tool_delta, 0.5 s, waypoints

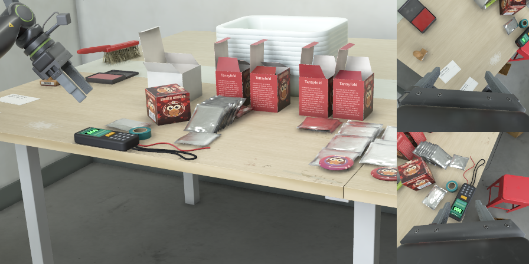R -279 365 1435, 62 79 -2, -4 0 -100, 61. L -518 242 1854, 31 95 -9, 12 -14 -98, 110. Camera 493, -2 31 95, 100 5 0

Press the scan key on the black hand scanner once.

R499500465499500500549 L500500500500500500500
